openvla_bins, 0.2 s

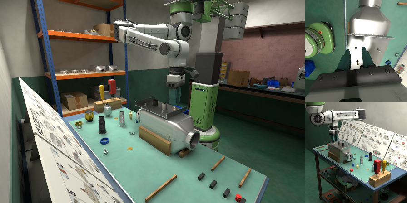R 103 -3 678, -2 95 30, -54 24 -81, 34. Base. Camera 407, 2 -95 -30

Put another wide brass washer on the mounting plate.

111 101 132 128 128 128 93 128 128 128
